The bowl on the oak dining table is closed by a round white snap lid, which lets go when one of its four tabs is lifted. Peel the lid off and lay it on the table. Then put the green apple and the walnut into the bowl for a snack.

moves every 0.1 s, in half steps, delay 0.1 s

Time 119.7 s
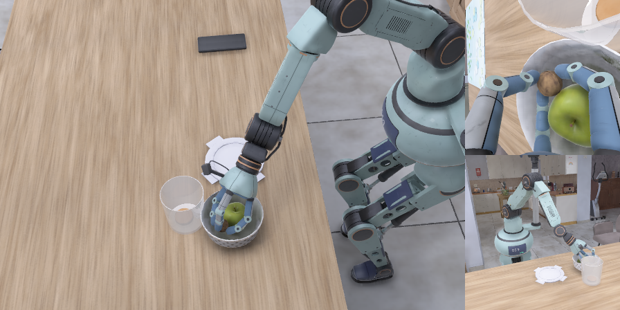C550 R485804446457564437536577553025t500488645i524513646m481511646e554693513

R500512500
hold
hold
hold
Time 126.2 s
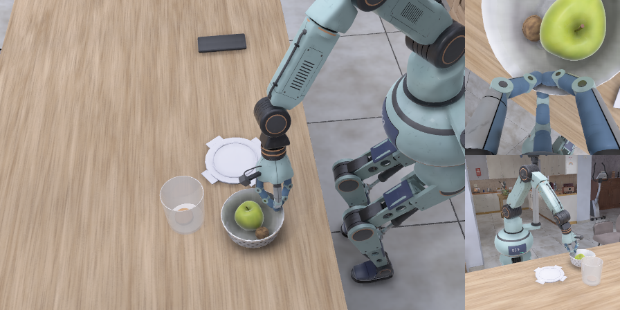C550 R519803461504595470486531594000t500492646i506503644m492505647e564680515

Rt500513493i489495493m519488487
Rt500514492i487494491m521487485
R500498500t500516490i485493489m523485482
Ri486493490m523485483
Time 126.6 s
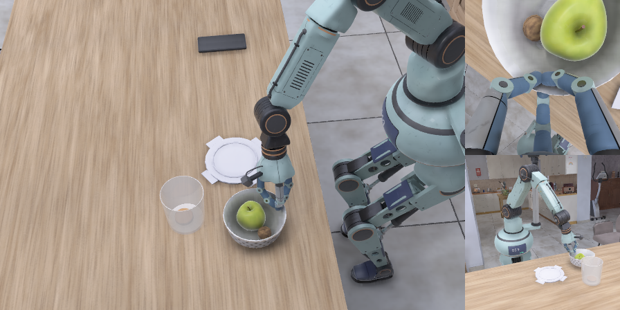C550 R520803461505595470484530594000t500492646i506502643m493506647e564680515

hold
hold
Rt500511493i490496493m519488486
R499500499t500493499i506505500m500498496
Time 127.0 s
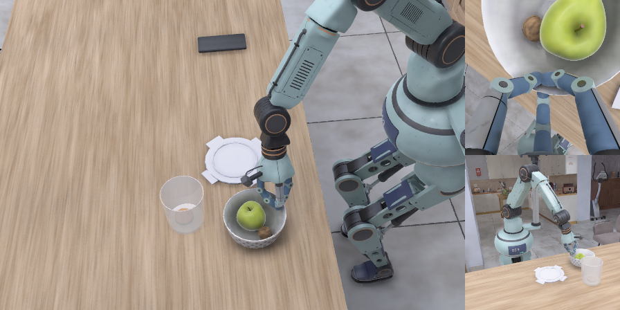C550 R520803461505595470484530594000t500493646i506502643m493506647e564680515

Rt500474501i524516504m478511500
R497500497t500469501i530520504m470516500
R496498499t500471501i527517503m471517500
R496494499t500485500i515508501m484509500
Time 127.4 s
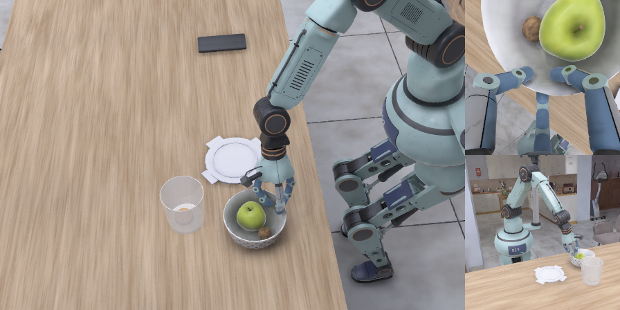C550 R519803461505595470484531594049t500467647i528516647m473516647e564681515

R497478500i506503500
R500458500t500499500m499500500
R501442504494502500500
R501436510490506498500
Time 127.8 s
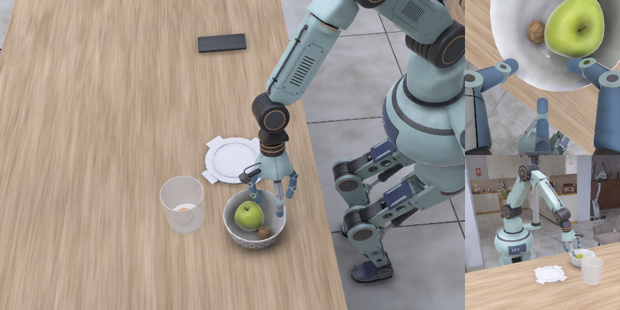C550 R519797461505595469484531594070t500457647i537522647m463522647e568676518

R504444521483510500500
R508452531476514498500
R509458536473516498500
R508460537470518498500
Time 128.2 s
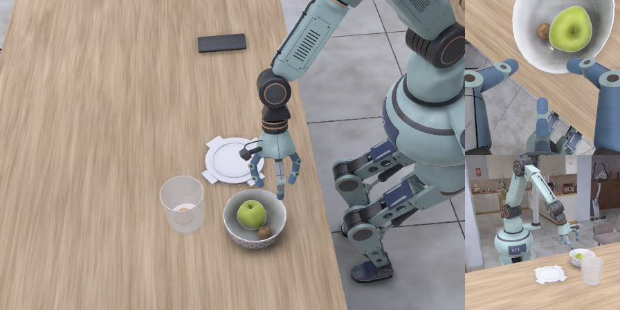C550 R520785466502590456492544589070t500457647i537522647m463521647e574669527

R506460535470518498500
R506460535473518498500
R507464530476516498500
R507470527477514500500
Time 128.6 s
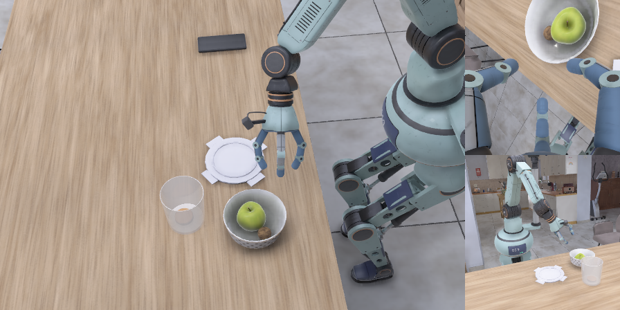C550 R521776473496578438503562578070t500457647i537522647m463521647e580664535

R505478520483510500500
R501484513489506500500
R500494506
hold
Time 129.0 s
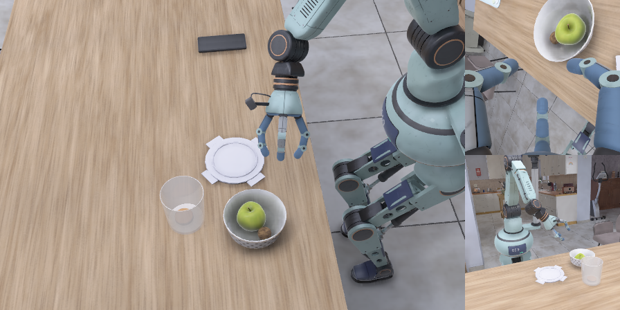C550 R522771477491571430508571570070t500457647i537522647m463521647e583662537

hold
hold
hold
hold
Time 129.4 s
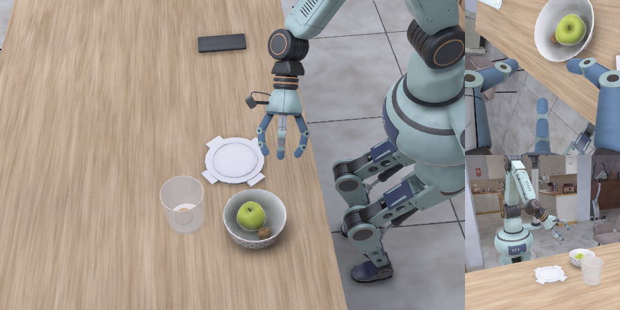C550 R522771477491571430508571570070t500457647i537522647m463521647e583662537

hold
hold
hold
hold
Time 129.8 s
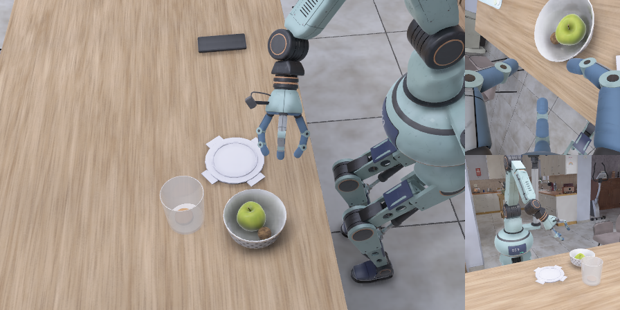C550 R522771477491571430508571570070t500457647i537522647m463521647e583662537

done
